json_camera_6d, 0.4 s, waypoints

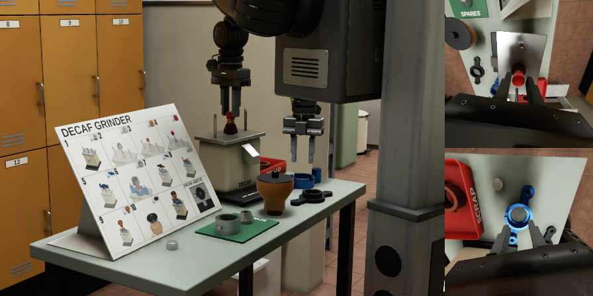R 232 30 1887, -1 98 20, 95 7 -31, 38. L 22 -99 1775, 0 98 21, -66 -16 74, 31. Base. Camera 510, 0 -98 -21
{"right": {"position": [0.232, 0.030, 1.887], "rotation": [0.321, -0.192, 0.928, 0.947, 0.072, -0.313], "gripper": 0.038}, "left": {"position": [0.022, -0.099, 1.775], "rotation": [-0.754, 0.138, -0.643, -0.657, -0.159, 0.737], "gripper": 0.031}, "base": [0.000, 0.000, 0.000]}

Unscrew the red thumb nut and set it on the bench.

{"right": {"position": [0.232, 0.030, 1.887], "rotation": [0.321, -0.192, 0.928, 0.947, 0.072, -0.313], "gripper": 0.038}, "left": {"position": [0.022, -0.099, 1.775], "rotation": [-0.962, -0.059, 0.266, 0.273, -0.200, 0.941], "gripper": 0.031}, "base": [0.000, 0.000, 0.000]}
